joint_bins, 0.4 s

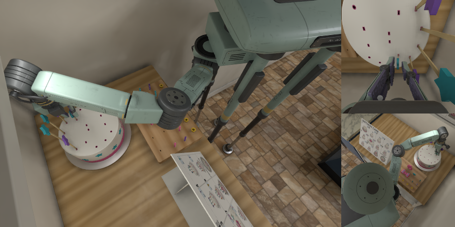R joints -59 111 79 71 64 99 48, 785 156 1035, 8 -19 -98, 92 39 0, 18. Torso joints 609. Base. Camera 473 509 1591, -8 -46 -88, -99 16 1

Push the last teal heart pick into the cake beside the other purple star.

105 133 113 163 117 129 110 38 128 128 128 128
